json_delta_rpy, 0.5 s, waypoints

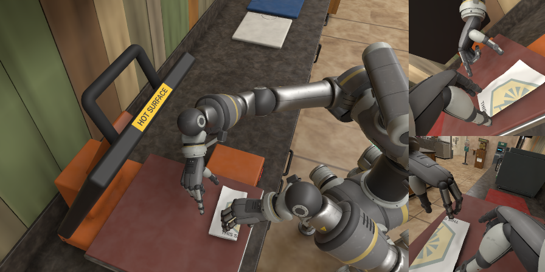R 857 -21 160, -31 36 -88, 74 67 1, 60, tips 12 -10 103, 13 89 104, 5 37 62, -8 34 56, -18 33 50. L 815 71 160, 11 -8 -99, -80 59 -13, 47, tips 11 -11 107, 20 -68 109, 2 -72 109, -14 -71 107, -28 -71 93. Camera 1052 384 892, -27 -61 -74, -92 40 1

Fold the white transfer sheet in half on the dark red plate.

{"right": {"position": {"x": -56.1, "y": -48.3, "z": 37.9}, "rotation": {"roll": -6.4, "pitch": -5.4, "yaw": 2.7}, "grip": 0.74, "thumb": {"thumb_x": -0.4, "thumb_y": -0.2, "thumb_z": -0.1}, "index": {"index_x": -0.3, "index_y": -0.6, "index_z": 0.1}, "ring": {"ring_x": -0.1, "ring_y": -0.1, "ring_z": 0.1}, "little": {"little_x": 0.1, "little_y": 0.0, "little_z": -0.1}}, "left": {"position": {"x": -67.3, "y": 54.3, "z": 59.7}, "grip": 1.00, "thumb": {"thumb_x": 0.5, "thumb_y": 21.2, "thumb_z": -4.3}, "index": {"index_x": -2.1, "index_y": -21.6, "index_z": -4.8}, "middle": {"middle_x": 1.2, "middle_y": -17.6, "middle_z": -3.9}, "ring": {"ring_x": 3.3, "ring_y": -18.3, "ring_z": -4.9}, "little": {"little_x": 5.0, "little_y": -17.0, "little_z": -7.0}}}
